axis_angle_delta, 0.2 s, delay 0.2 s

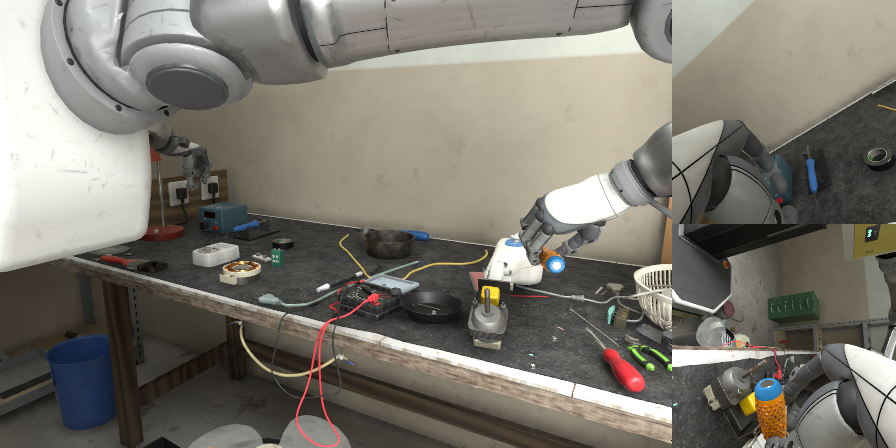R 584 -451 174, 56 37 -74, -56 83 0, 17, tips 16 33 134, 26 71 136, 7 62 135, -11 62 132. L 698 438 202, 30 7 -95, -93 -20 -31, 5, tips 17 -35 122, 18 -67 124, 7 -47 80, -11 -44 71. Camera -220 -582 389, 82 53 -22, 54 -84 -1

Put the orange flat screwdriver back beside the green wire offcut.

right position: -0.6 -5.2 -7.3; rotation: -0.06 0.04 1.00 5.8; gripper: 0.3; thumb: 0.0 1.7 -0.5; index: -0.2 -1.4 -0.4; middle: 0.0 -0.3 -0.1
left position: 0.0 0.0 0.0; rotation: -0.95 0.20 0.22 0.1; gripper: 0.5; thumb: 0.0 0.0 0.0; index: 0.0 0.0 0.0; middle: 0.0 0.0 -0.1; ring: 0.0 0.0 0.0
